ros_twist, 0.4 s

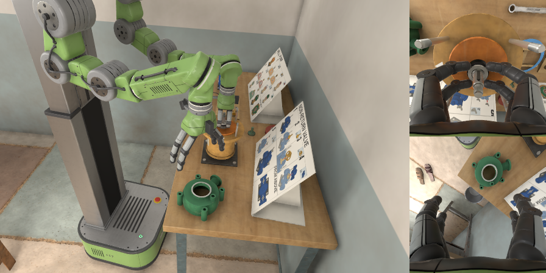R 479 -291 306, 0 0 -100, 65 76 0, 126, tips 18 -74 147, 18 74 147, -18 74 147, -18 -74 147. L 502 68 169, 0 0 -100, -15 99 0, 23, tips 19 20 131, 18 -19 131, -18 -17 130, -18 19 131. Base. Camera 606 -866 836, -15 77 -62, 97 23 5

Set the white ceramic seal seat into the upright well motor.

right_twist: {linear: {x: 0.000, y: 0.000, z: 0.000}, angular: {x: 0.00, y: 0.00, z: 0.00}}
right_gripper: {position: 0.126}
right_thumb: {thumb_x: 0.000, thumb_y: 0.000, thumb_z: 0.000}
right_index: {index_x: 0.000, index_y: 0.000, index_z: 0.000}
right_middle: {middle_x: 0.000, middle_y: 0.000, middle_z: 0.000}
right_ring: {ring_x: 0.000, ring_y: 0.000, ring_z: 0.000}
left_twist: {linear: {x: -0.002, y: 0.001, z: -0.032}, angular: {x: 0.00, y: 0.00, z: 0.00}}
left_gripper: {position: 0.008}
left_thumb: {thumb_x: 0.000, thumb_y: 0.000, thumb_z: 0.000}
left_index: {index_x: 0.000, index_y: 0.000, index_z: 0.000}
left_middle: {middle_x: 0.000, middle_y: 0.000, middle_z: 0.000}
left_ring: {ring_x: 0.000, ring_y: 0.000, ring_z: 0.000}
cmd_vel: {linear: {x: 0.000, y: 0.000}, angular: {z: 0.000}}
